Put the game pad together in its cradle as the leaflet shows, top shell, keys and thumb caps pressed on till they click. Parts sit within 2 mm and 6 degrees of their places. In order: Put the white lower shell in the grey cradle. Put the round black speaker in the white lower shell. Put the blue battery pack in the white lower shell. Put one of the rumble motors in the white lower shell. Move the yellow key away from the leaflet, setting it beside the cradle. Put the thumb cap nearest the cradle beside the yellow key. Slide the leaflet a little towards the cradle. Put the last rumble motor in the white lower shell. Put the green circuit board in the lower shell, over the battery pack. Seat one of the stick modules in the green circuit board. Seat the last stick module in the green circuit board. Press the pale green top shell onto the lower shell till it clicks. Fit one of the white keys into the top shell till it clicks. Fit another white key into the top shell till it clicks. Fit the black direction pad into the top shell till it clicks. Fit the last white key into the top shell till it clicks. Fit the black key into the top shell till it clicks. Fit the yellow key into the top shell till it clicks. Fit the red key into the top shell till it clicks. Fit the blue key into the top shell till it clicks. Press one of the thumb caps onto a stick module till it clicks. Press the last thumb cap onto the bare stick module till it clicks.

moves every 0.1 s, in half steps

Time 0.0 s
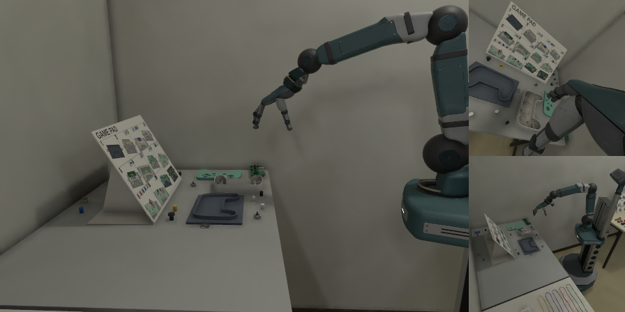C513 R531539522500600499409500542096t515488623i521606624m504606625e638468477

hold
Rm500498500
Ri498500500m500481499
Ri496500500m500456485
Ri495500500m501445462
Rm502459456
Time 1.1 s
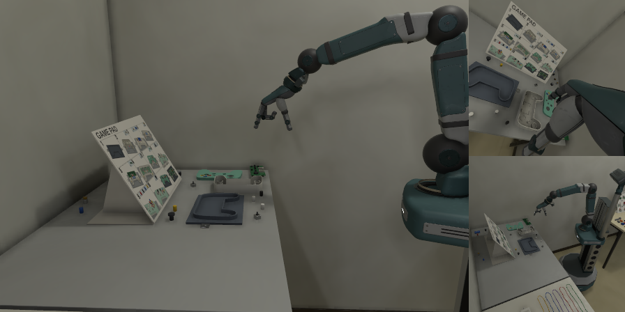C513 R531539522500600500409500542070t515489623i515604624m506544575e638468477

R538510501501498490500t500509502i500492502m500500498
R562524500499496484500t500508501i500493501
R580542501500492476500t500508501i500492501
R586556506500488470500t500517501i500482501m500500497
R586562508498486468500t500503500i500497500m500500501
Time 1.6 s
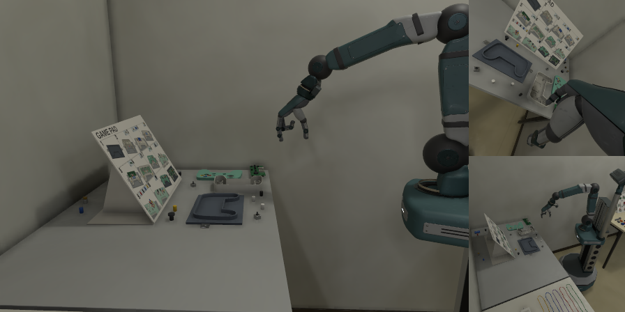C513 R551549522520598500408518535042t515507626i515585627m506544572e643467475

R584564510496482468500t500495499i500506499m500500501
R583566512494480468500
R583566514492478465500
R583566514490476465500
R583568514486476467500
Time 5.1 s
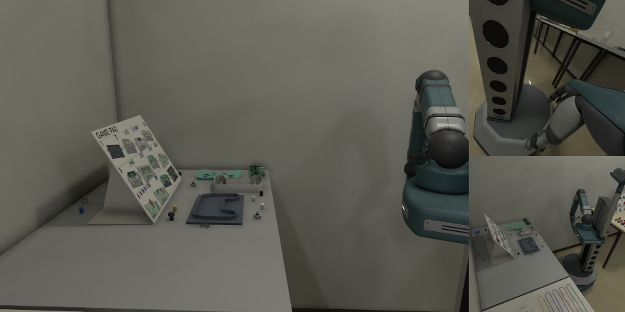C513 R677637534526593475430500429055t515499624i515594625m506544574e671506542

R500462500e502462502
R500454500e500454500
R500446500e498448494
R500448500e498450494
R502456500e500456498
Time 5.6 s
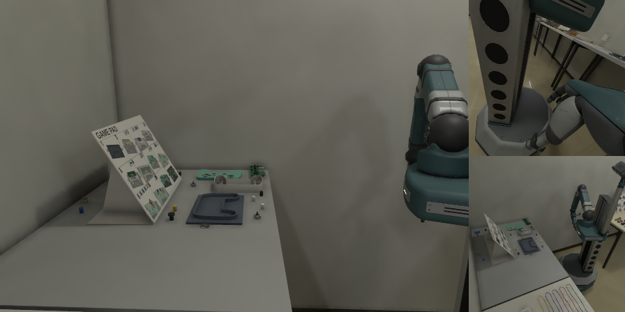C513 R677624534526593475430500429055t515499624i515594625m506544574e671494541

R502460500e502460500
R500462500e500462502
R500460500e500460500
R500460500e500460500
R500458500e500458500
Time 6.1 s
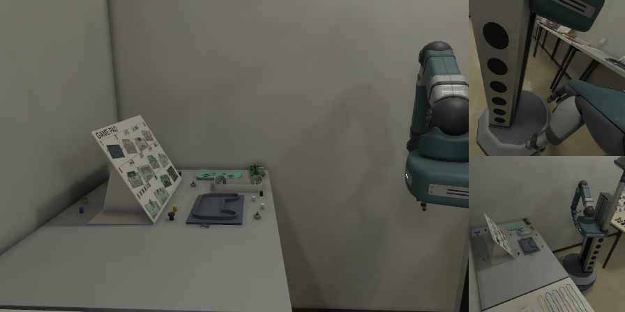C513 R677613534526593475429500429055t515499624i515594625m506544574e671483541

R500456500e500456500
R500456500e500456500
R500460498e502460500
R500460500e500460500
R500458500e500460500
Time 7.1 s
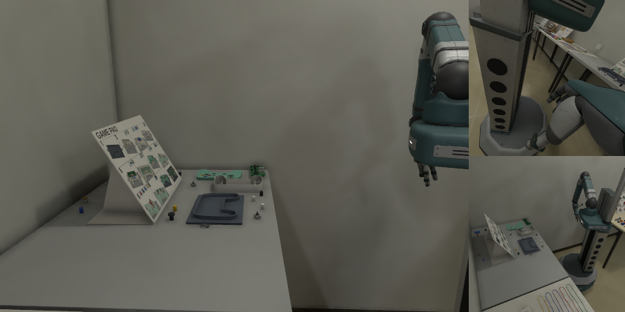C513 R677590534526593475430500429055t515499624i515594625m506544574e671460541

R500458500e502458500
R500464500e502462502
R500472500e504470506
R500482500e502480504
hold
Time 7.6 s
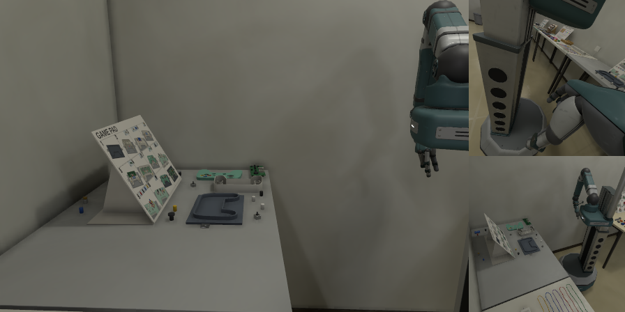C513 R677582534526593475430500429055t515499624i515594625m506544574e671451542

R500498498
hold
hold
hold
B502500501
B508500506
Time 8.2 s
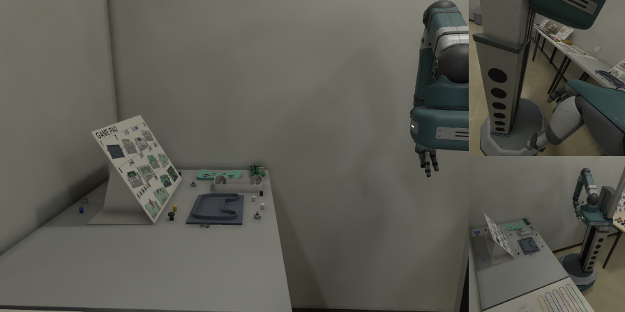C513 R676582534526593475430500429055t515499624i515594625m506544574e671451542

B517500514
B527501522
B536501529
B544501534
B551502540
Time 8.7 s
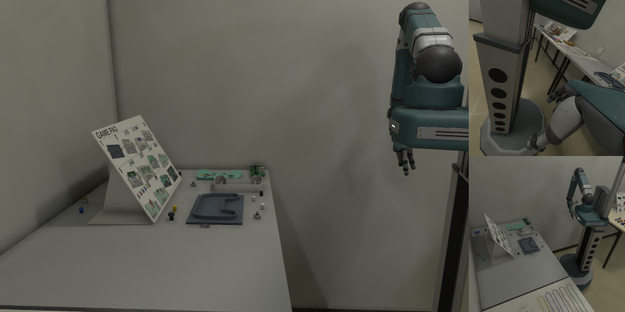C513 R656582541528593477436500423055t515499624i515594625m506544574e650451549

B557502546
B563503549
R498498500 B567503552
B568503554
B569504554
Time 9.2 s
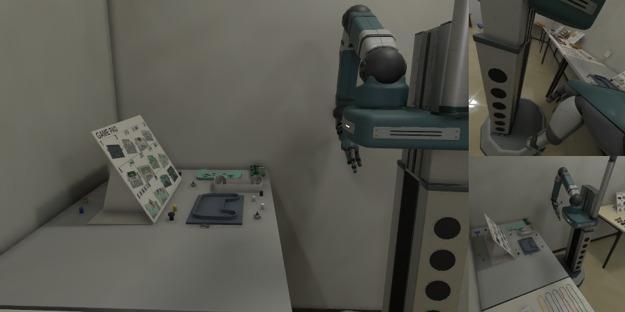C513 R615582550531593482450500414055t515499624i515594625m506544574e603451557

R500500500 B568504554
B567503551
B564503549
B559503547
B552503541
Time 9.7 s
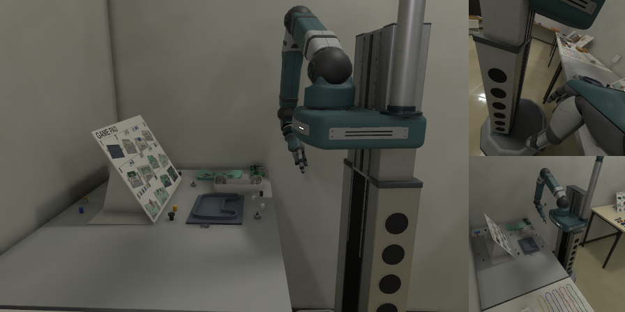C513 R561582551535593489470500405055t515499624i515594625m506544574e553451556

B545502534
B538501528
B529501522
B520501516
R504500500 B510501507
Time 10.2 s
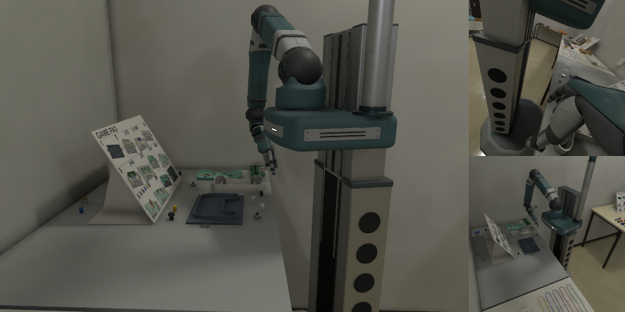C513 R536582547536593493480500402055t515499624i515594625m506544574e527451552

hold
B500501501
B501501503
B503501504
B504501504
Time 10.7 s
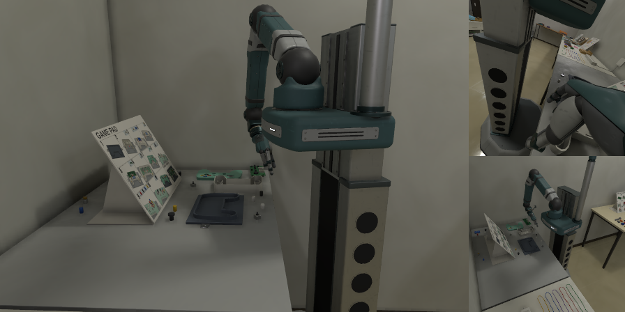C513 R534582547535593493480500402055t515499624i515594625m506544574e525451551

B505501504
B505501505
B506501505
B507501505
B508501505
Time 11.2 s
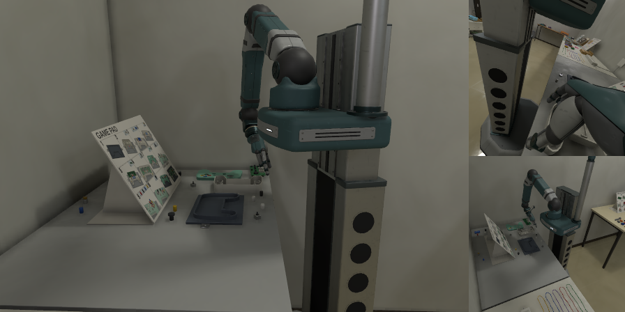C513 R530582546535593494482500402055t515499624i515594625m506544574e521451550

B508501505
B509501506
B509501506
B510501506
B510501507
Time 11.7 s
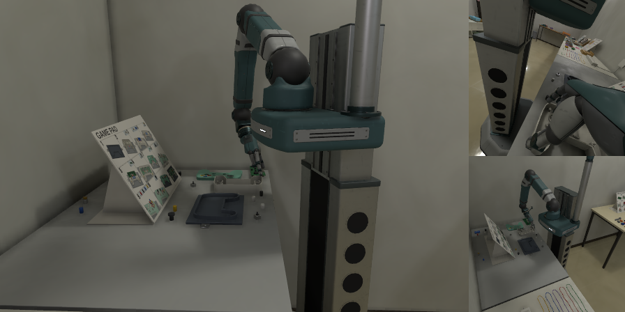C513 R523582545536593495485500401055t515499624i515594625m506544574e514451548

B511501507
B511501507
B511501507
B510501507
B510501507
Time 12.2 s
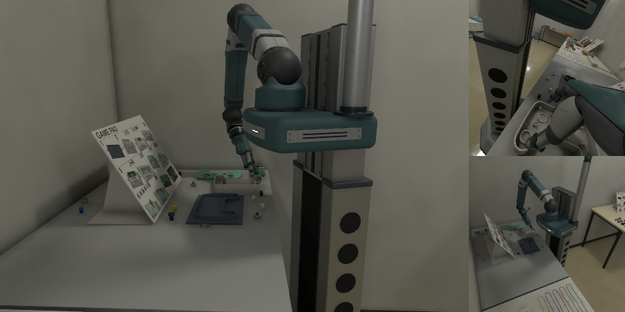C513 R516582543536593496488500401055t515499624i515594625m506544574e506451546

B511501507
B511501507
B510501506
B509501506
B509500506
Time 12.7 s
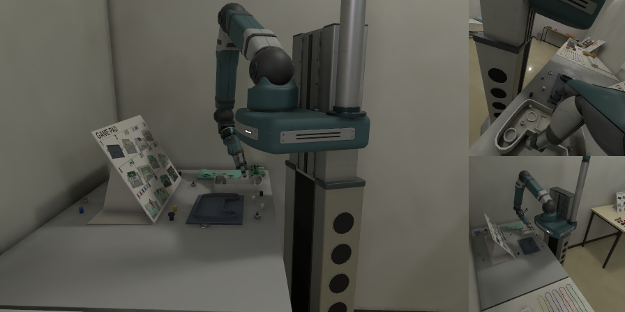C513 R508582540536593497491500400055t515499624i515594625m506544574e499451543

B509500505
B508500505
B507500506
B507500506
B506500505
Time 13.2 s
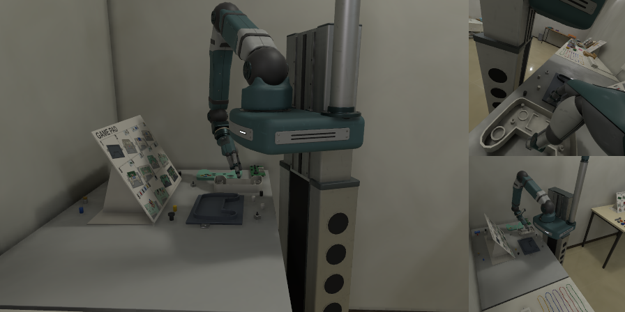C513 R503582538536593498493500400055t515499624i515594625m506544574e493451541

B505500504
B504500504
B503500504
B502500503
hold
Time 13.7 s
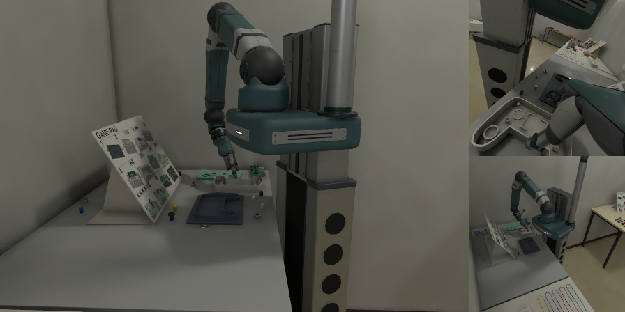C513 R500582538536593498494500400055t515499624i515594625m506544574e491451540

hold
hold
B500500500
hold
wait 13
R504516498500500502500
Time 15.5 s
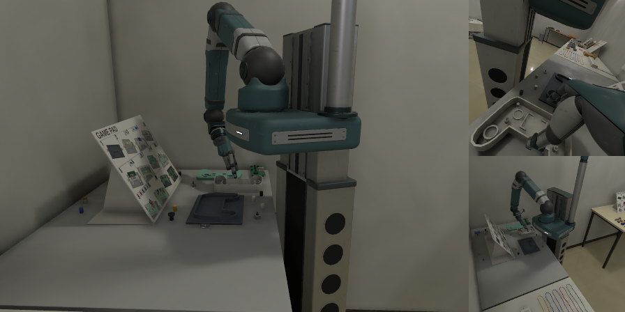C513 R500582538536593498494500400055t515499624i515594625m506544574e491451540

R508532497
R508534497500500502500
R504530498
R502528498
R500524498
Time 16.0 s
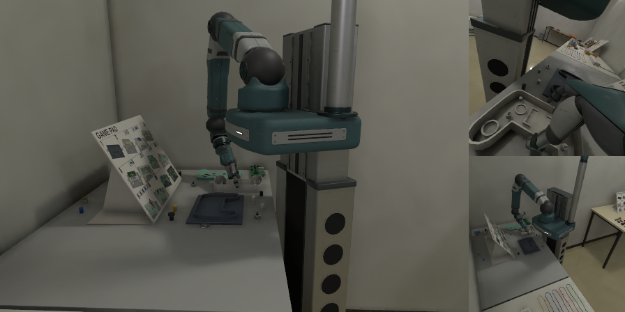C513 R501591537535594498494500400055t515499624i515594625m506544574e490458544

R500514500
R500504500
hold
Rt500505500i500495500
hold
Rt500505500i500495500
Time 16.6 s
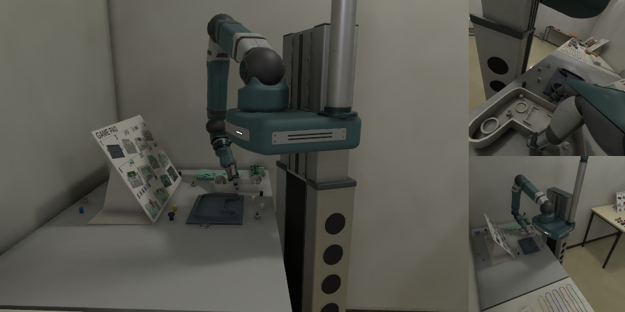C513 R501592537535594498494500400049t515502624i515590625m506544574e490459545

Rt500505500i500495500
Rt499500500i500495500
Rt500503500i500498500
Rt500506500i500495500m500500497
Ri501496500
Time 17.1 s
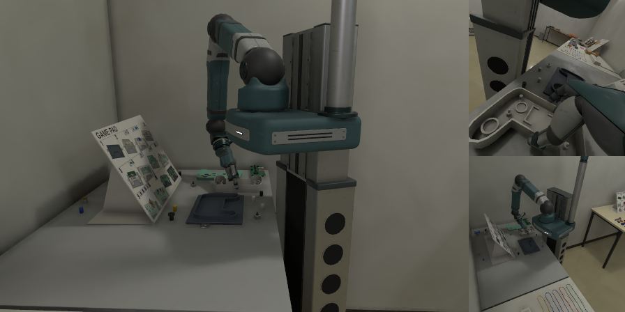C513 R501592537535594498494500400046t515504624i515588625m506544572e490459545

Rt500507500i500494500m500500497
Rm500500497
Rm500500497
R500500500500498502500m500500497
R502500500499492508500
R502500500501488514500
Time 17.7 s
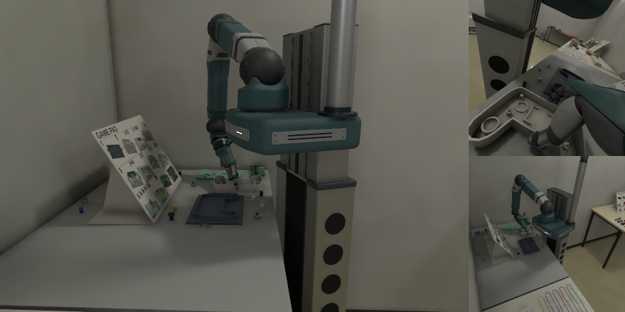C513 R501592537532595499497500400046t515505624i514588625m506544568e491459545

R502500498501488514500
R502500498499488512500t500504500i501496500m500500499
R502500500499492508500t500502500i500499500
R500500500t500499500i500501500m500500501
Rt500497500i500503500m500500501
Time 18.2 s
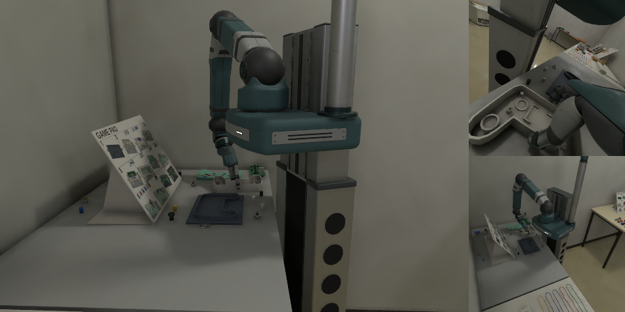C513 R502592537524597501505500400047t515505624i515589625m506544567e492456544

Rt500496500i500503500
hold
Rt500499500m500500502
Rm500500504
Rt500501500m500500505
Rm500500504
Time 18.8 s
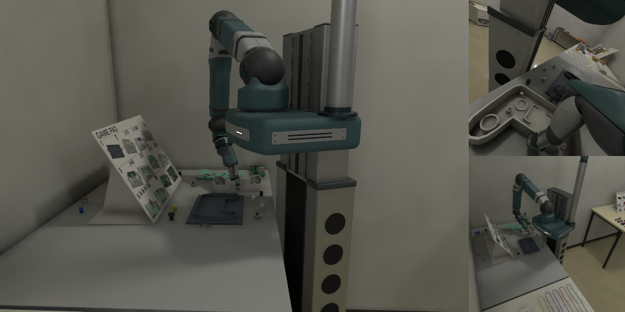C513 R502592537524597501505500400051t515501624i514592625m506544571e492457544

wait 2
Rt500506500i501494500m500500501
hold
Rt500506500i501494500
Rt500505501i500494501
Rt501515500i501485500m500500497
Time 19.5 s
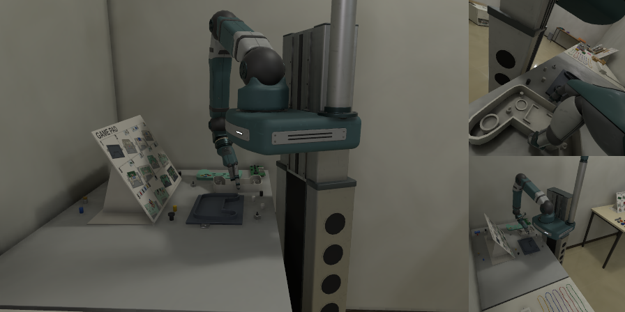C513 R502592537524597501505500400046t515505624i515588625m506544574e492457544

Rt501524498i501476498
R500486500t501526498i502475498m500500497
R498462500t501526497i502475497m500500497
R483442491500498496500m500500497
R455432477503492488500m500500497
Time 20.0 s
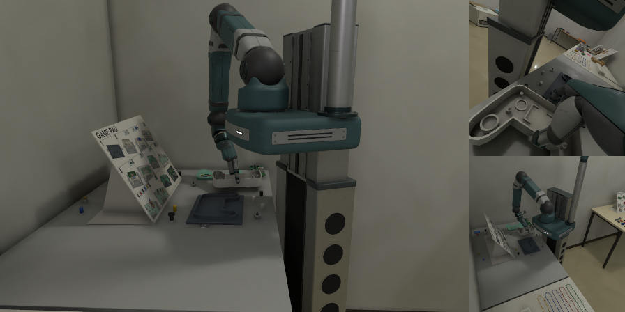C513 R500585536525597502506500400044t515506624i515587625m506544569e491450540

R431442459507488480500m500500497
R420458443512486477500
R421474429516486475500m500500497
R425484419520488475500
R434490413526488478500t502525498m500500497
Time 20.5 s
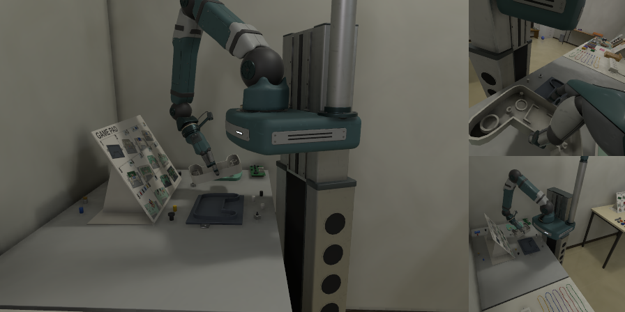C513 R480574520544588519519511402044t515506624i515587625m506544565e469443519

R442494408529488482500
R452498405531488486500
R459502399533490492500m500501499
R465504397534490498500
R473504396534492502500
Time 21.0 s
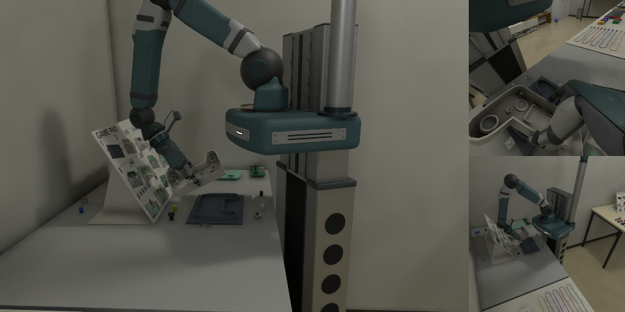C513 R468573496550574546531534411045t515506624i515587625m506544563e453442487

R481506397534494508500
R487506395531494512500
R491506395527496516500
R497506396523498522500
R501506396520500525500
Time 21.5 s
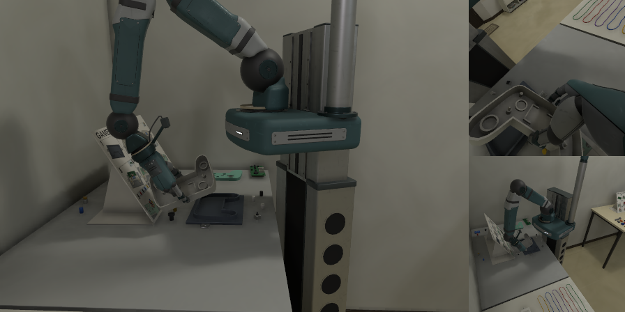C513 R463574464538560571530564429045t515506624i515587625m506545563e455441455

R507506396516502525500
R511506398510504527500
R517506401506506528500
R521506401502508528500t503526497
R523506401498510528500
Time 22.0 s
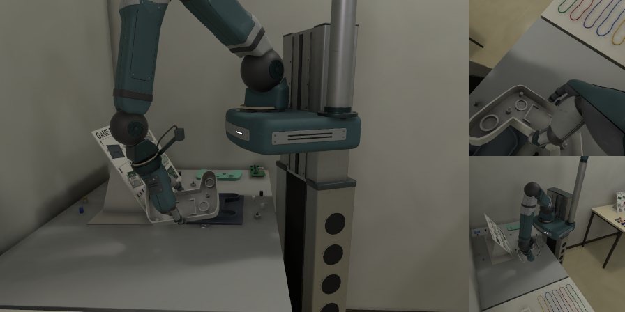C513 R467575438527559576513576436045t515506624i515587625m506545563e469438432

R527504402494512528500
R530504404490514525500
R534504404484514525500
R538502406480514523500
R544502409479516519500
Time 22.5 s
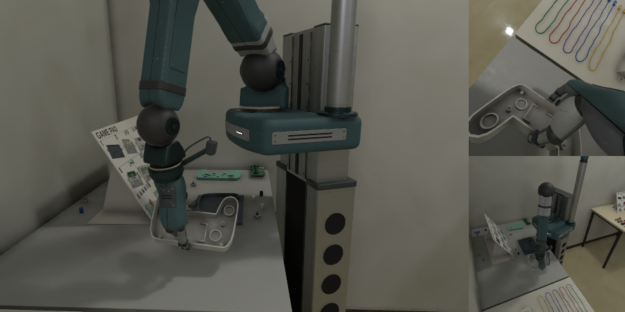C513 R477576407519572566486569429044t516506624i515587625m506545563e485436420

R550502411475516516500
R556502413471514514500
R562502416469514512500
R568502418465514508500
R573502421464512506500
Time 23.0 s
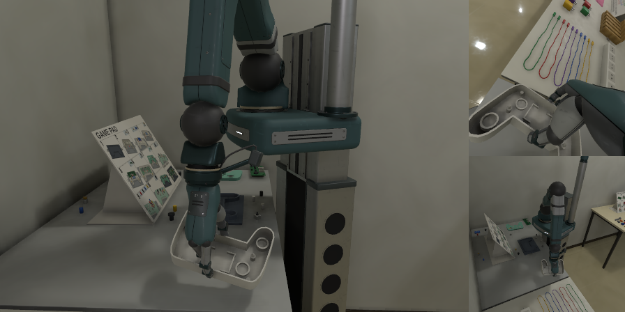C513 R493577384517589543469546417044t517506624i515587625m506545563e499435415

R579502425462508501500
R585504431458506499500
R588508440456502495500
R594512448454498493500
R585518463460496493500
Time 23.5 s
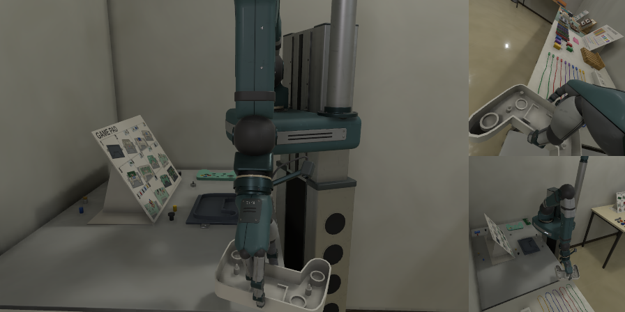C513 R515579365520598507466514407044t517506624i515587625m506545563e512438409

R565524480470494494500
R539522493480496497500
R518512499
Rt500525498
R502500500
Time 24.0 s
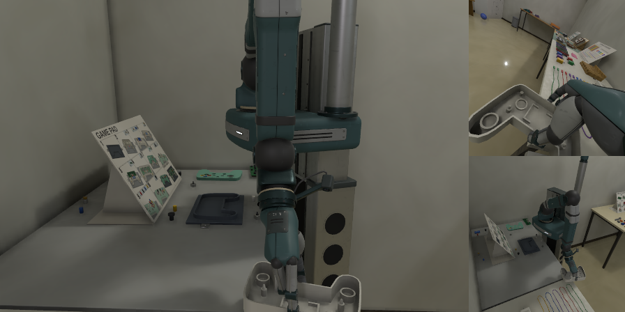C513 R524583362522597493469500405045t517506624i515587625m506545563e518445403

hold
B498500498
R500500500500500500500 B492500492
B483500483
B474501475
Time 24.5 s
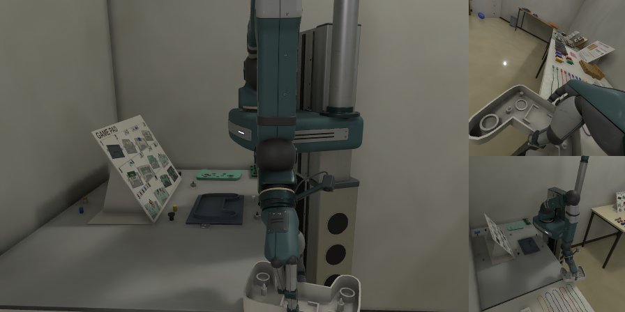C513 R524583362522597492467500406045t515506625i515587625m506545563e519445404

B465501466
R500498502 B458501460
B451502453
B445503445
R498500500 B439503440
